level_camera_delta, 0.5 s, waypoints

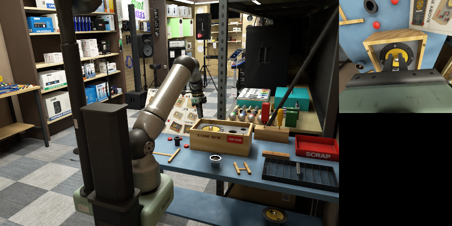R 160 481 1413, 13 99 -6, 40 0 92, 15. Base. Camera 655, -1 31 95, 100 4 0

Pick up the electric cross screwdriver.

R500475500500500500500 B500500500
